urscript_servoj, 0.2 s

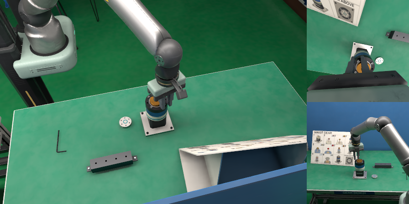R joints 44 43 -9 78 7 59 19, 439 -467 146, 0 0 -100, -95 -30 0, 17. Torso joints 522. Camera 291 -962 827, 13 60 -79, 97 -23 -2
servoj([0.7698, 0.7588, -0.1513, 1.3598, 0.1212, 1.0371, 0.3238])
rq_move(216)
set_torso([0.522])

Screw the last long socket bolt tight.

servoj([0.8291, 0.7556, -0.0457, 1.3573, 0.0341, 1.0342, -0.0850])
rq_move(204)
